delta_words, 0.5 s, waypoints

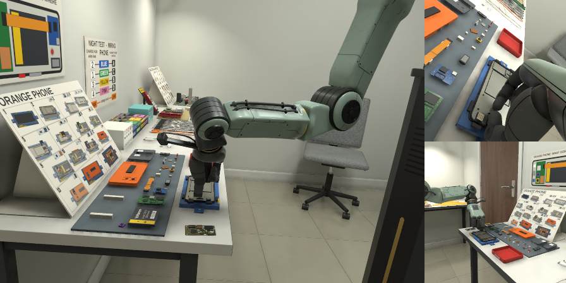R -7 350 722, -1 100 1, 9 0 100, 0, tips 22 45 129, 24 67 131, 8 54 76, -14 52 67. Base. Camera 376, 2 27 96, 100 -8 0

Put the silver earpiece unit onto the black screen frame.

R right 7 down 6 near 11 cw 1t501505498i501496498m500500500r500500500 B500500500
